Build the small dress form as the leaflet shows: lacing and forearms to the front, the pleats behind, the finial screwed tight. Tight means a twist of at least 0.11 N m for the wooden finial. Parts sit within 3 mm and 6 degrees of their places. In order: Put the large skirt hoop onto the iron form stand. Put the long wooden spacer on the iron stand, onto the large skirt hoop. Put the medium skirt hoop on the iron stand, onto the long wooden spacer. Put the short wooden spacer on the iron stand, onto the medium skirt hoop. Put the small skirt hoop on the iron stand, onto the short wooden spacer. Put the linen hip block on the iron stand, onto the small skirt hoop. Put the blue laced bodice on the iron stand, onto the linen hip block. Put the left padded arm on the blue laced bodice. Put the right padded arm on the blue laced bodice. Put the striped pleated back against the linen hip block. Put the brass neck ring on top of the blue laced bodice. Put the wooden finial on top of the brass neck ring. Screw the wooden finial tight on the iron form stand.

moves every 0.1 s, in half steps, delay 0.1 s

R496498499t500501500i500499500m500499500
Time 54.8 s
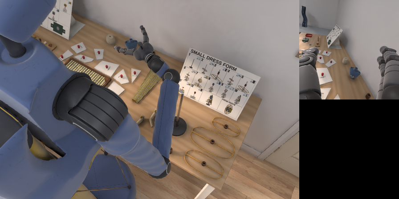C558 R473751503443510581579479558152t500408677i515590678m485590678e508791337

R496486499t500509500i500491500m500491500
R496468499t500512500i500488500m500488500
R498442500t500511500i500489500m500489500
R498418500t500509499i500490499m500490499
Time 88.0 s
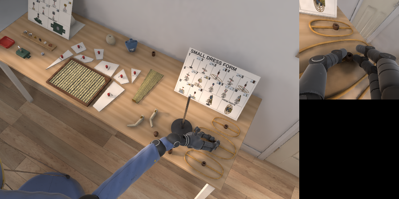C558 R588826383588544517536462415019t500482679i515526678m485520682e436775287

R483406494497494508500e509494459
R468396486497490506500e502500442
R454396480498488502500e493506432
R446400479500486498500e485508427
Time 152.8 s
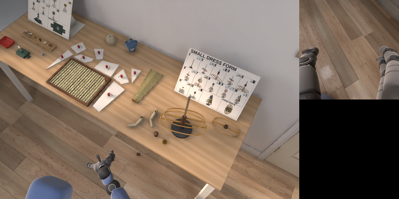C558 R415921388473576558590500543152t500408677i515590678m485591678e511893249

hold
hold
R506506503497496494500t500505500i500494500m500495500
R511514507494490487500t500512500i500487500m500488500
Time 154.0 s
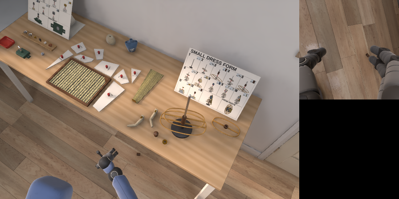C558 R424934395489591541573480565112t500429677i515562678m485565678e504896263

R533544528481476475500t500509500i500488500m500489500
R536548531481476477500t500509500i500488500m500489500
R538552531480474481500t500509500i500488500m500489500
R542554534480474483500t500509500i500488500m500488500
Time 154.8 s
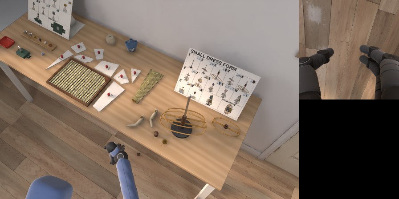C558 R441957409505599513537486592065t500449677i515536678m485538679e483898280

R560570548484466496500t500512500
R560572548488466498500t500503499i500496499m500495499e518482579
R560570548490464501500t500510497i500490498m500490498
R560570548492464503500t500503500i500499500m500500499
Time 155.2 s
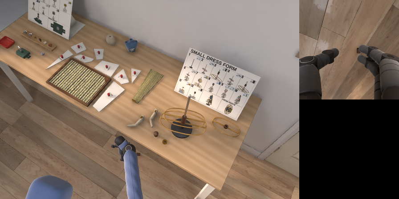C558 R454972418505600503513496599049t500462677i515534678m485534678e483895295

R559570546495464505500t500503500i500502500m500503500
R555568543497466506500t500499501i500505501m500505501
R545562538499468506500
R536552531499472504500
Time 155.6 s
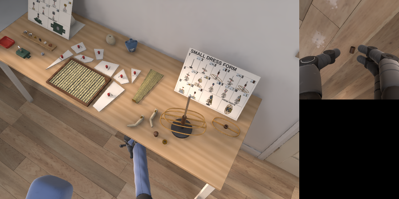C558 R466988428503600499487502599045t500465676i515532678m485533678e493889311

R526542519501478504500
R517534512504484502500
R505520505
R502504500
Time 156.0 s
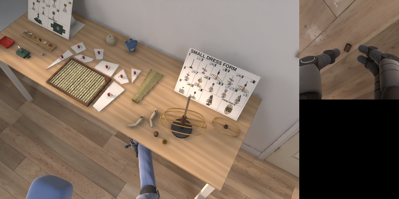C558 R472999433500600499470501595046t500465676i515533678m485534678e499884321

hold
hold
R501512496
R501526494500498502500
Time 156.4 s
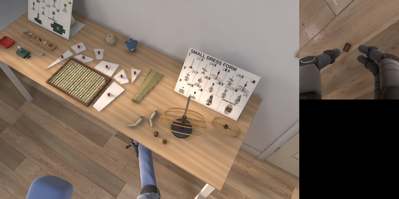C558 R472999433500600500470500595046t500465676i515533678m485534678e500884321

R503538492
R503540494502498500500
R503540494
R501536496502498500500
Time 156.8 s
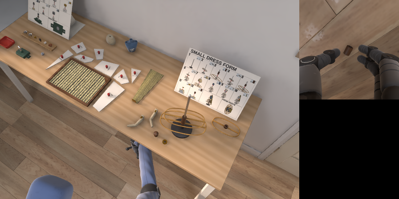C558 R472999431499600499469500595046t500465676i515533678m485534678e500883323

R500530498
R500526500
R500520500
R500512500
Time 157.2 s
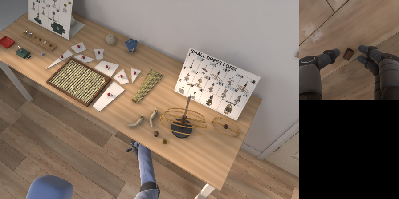C558 R473999431499600500468500595046t500465676i515533678m485534678e499882326

R500504500
hold
hold
hold
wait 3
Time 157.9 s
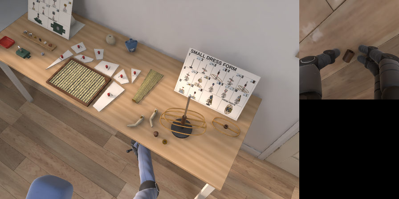C558 R473999431499600500468500595046t500465676i515533678m485534678e498882327

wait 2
R500498500
R500500500
R500502500
R500504500
R500506500
R500504500
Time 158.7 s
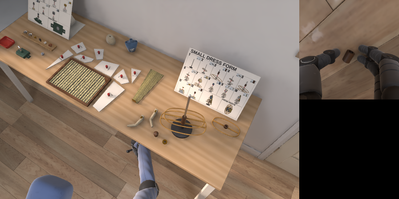C558 R473999431499600500468500595046t500465676i515533678m485534678e498881328

R500496498
R500496498
hold
hold
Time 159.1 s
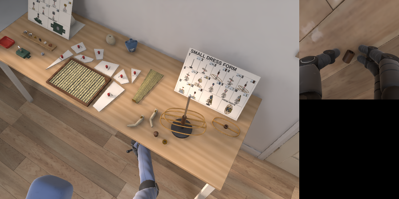C558 R473999431499600500468500595046t500465676i515533678m485533678e498881328

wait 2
R498498500
R498500500
hold
R500500500
Ri500501500
Rm500501500
Rt500510500m500488500
Rt500515501m500491502
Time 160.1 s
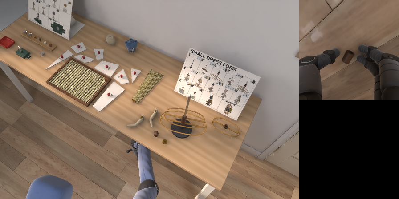C558 R473999431499600500468499595045t500465676i515533678m485532678e497881328

Rt500514501m500492502
Rt500505501m500500502
Rt500503500m500497501
hold
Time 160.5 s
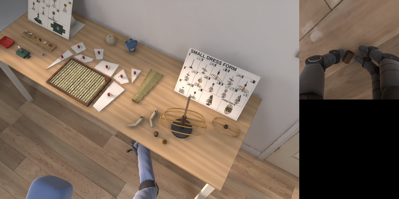C558 R473999432499600501468499595030t500478678i515533678m485526680e497881328

Rt500504500
hold
hold
hold
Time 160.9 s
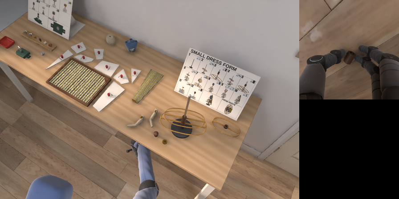C558 R472999432499600501468499595026t500481678i515533678m485526680e498881328

hold
R501502494
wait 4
Rt500510497m500489496
Rt500509498m500486495
R501500496t500507498m500484494
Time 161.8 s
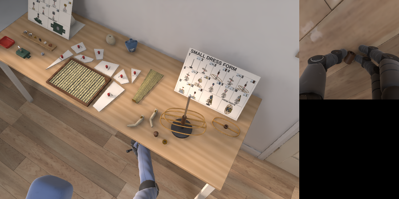C558 R472999432499600501468499595021t500485677i515533678m485524679e498881327

Rt500509498m500483494
Rt500513495m500482493
Rt500516494m500481493
Rt500519492
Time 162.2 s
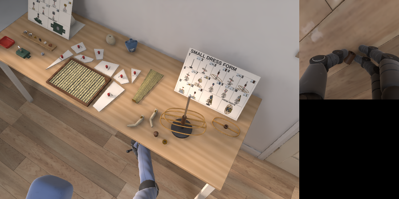C558 R473999431499600500468499595019t500487677i515533678m485523679e498881328

Rt500521490
Rt500522489
hold
hold
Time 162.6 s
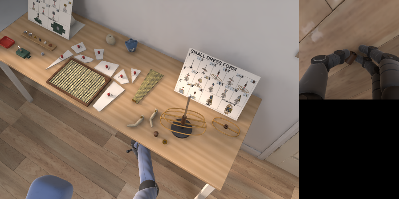C558 R473999431499600500468499595016t500492675i515533678m485527679e498881328

R500496500
R500490500
R500482500
R500472500
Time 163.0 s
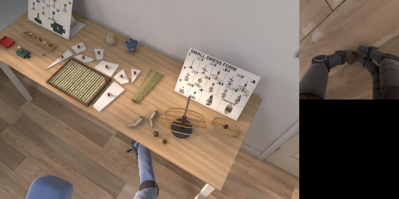C558 R472999431499600500468499595015t500494674i515533678m485529680e498881327

R502458500
R502450500
R502462498
hold
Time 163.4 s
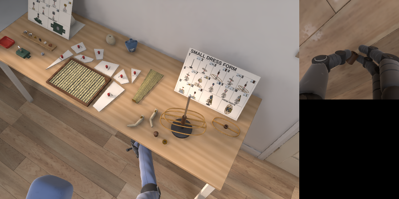C558 R473999431499600501468499595014t500495674i515533678m485529680e500883323

hold
hold
R489480493503504504500
R478460485507508509500
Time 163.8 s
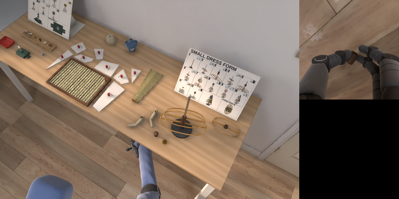C558 R473999431499600500468499595014t500495674i515533678m485529680e500883322

R465442471510514513500
R456428466514520518500
R453420462516524518500
R451414461516526518500
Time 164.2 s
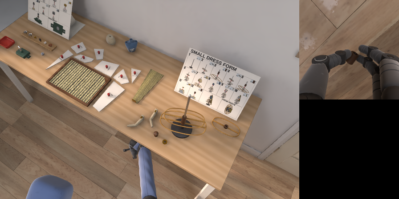C558 R465994426489599510480488597014t500495674i515533678m485530680e500890306

R449412459516528518500
R449412457516528520500
R447412457516526520500e459518400
R449414459514526518500
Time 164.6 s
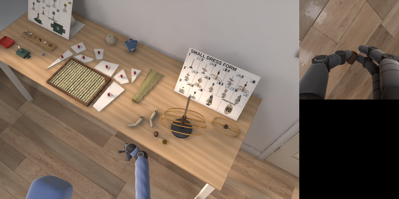C558 R454976418479595524501476597014t500495674i515533678m485530680e492896283

R447414459516524518500
R447412459518524520500
R447412459518522520500
R447412459518520520500
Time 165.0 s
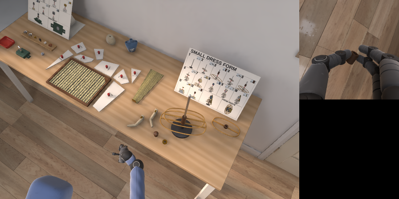C558 R443958410472588538521467592014t500495674i515534678m485530680e484898263

R449412459520518521500
R449412459521516523500
R449412459521514525500
R449412459521512525500e473484410
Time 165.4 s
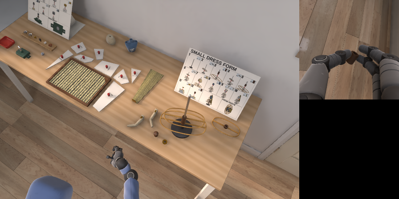C558 R433940402466577553538460583014t500495674i515534678m485530680e477897244

R451412459521512527500e516484419
R451414459521510527500e522484426
R453418460518506529500
R454422464515504528500
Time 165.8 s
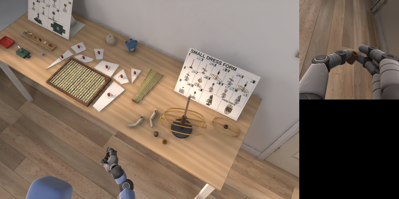C558 R423922394458563565551457574014t500495674i515534678m485530680e476894228

R461434473511504524500
R471450478508502519500e514492474
R483472488504500513500e530496490
R495490495e523500497
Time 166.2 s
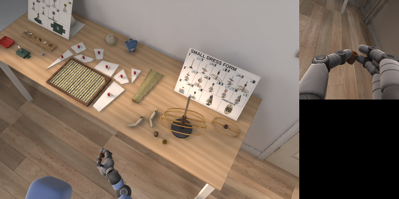C558 R416910389451551570559461570014t500495674i515534678m485530680e473892219

hold
hold
hold
R500494500
R498488500e502490500
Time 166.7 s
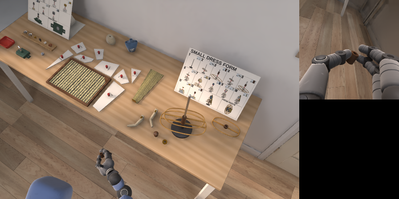C558 R415910389450550570559461570014t500495674i515534678m485530680e476892219

R498482500e500482498
R498476498e500474498
R500470498e500470498
R500460500e502462500
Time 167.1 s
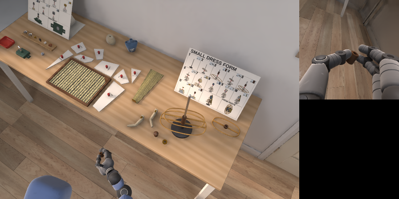C558 R415906389450550570559461570014t500495674i515534678m485530680e476889219

R500456500e502458500
R498450500e502458500
R498446500e502458502
R498448500e502458502
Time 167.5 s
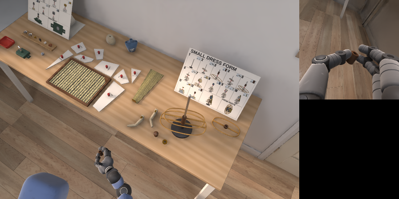C558 R415898389450550570559461570014t500495674i515534678m485530680e476880219

R500452500e502458500
R500456498e502458498
R498458500e502458498
R498458500e502456500
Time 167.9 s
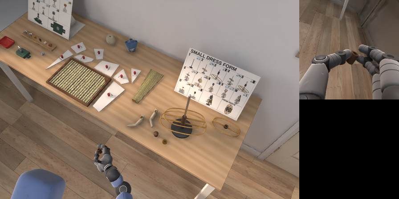C558 R416887389450550570559461570014t500495674i515534678m485530680e476872219

R498454500e500456500
R500456498e500456498
R498456498e502456498
R498454500e502456500
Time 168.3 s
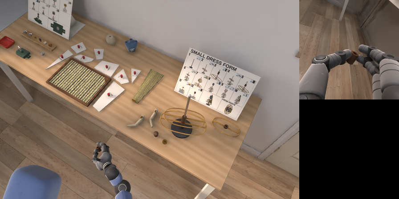C558 R415878389450550570559461570014t500495674i515534678m485530680e476863219

R498454500e502456500
R500458500e500456498
R500456498e502456498
R498454498e502456500
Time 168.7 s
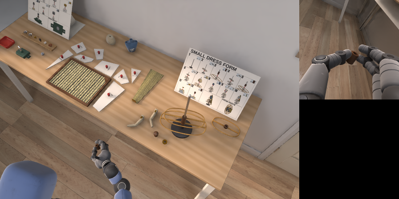C558 R416870389450550570559461570014t500495674i515534678m485530680e476853219

R498454500e502456500
R498454500e500456500
R498454500e500456500
R498456498e502456498
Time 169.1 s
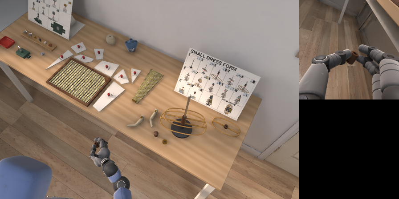C558 R416860389450550570559461570014t500495674i515534678m485530680e476844219

R498454500e502456500
R500454500e502456500
R498456500e502456500
R498454498e502456498
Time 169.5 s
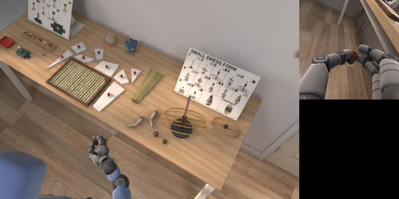C558 R416851389450550570559461570014t500495674i515534678m485530680e476835220

R498454498e500456498
R498454500e502456500
R498454500e502456500
R500452500e502456500
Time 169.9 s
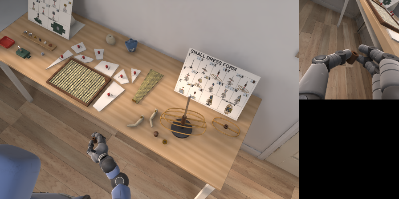C558 R415842389450550570559461570014t500495674i515534678m485530680e476826219

R498454498e502456498
R498456498e502456498
R498456498e500456498
R498456500e502456500
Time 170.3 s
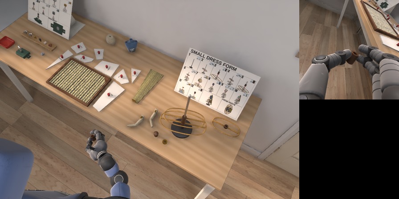C558 R415833389450550570559461570014t500495674i515534678m485530680e476817219

R498454500e502456500
R498452500e502456500
R498454498e502456500
R498456500e502456498
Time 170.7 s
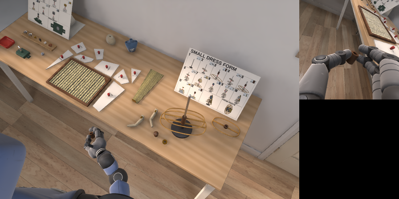C558 R416824389450550570559461570014t500495674i515534678m485530680e476808219

R498456500e502456498
R498458500e500456498
R498462498e500456498
R498468498e501458496
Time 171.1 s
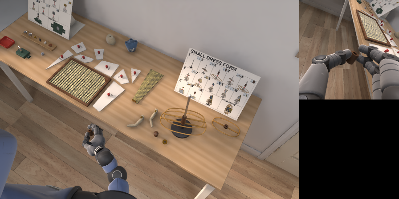C558 R415815389450550570559461570014t500495674i515534678m485530680e476798219

R498476498e502470498
R498482500e502484500
Re502494500
hold
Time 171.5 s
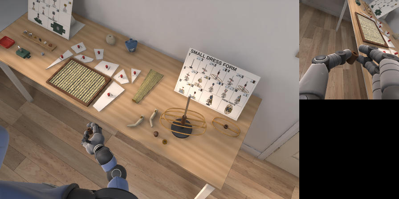C558 R416810389450550570559461570014t500495674i515534678m485530680e476792219

hold
R498496498
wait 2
R516482502507500505500
R537466507515502510500
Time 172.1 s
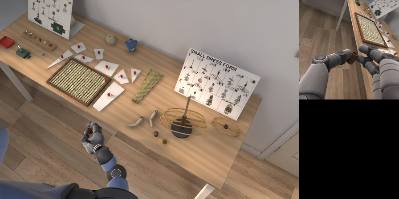C558 R416810389450550570559461570014t500495674i515534678m485530680e476792219

R559450510522504515500
R571438511526504519500
R581432513526502519500
R585432515524502519500
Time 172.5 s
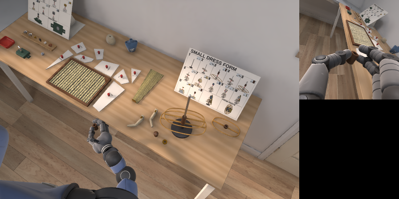C558 R427800391447535577565458564014t500495674i515534678m485530680e484790216

R585432515522502517500
R585432515518504514500
R585432515515502510500e552494505
R587432515513502510500
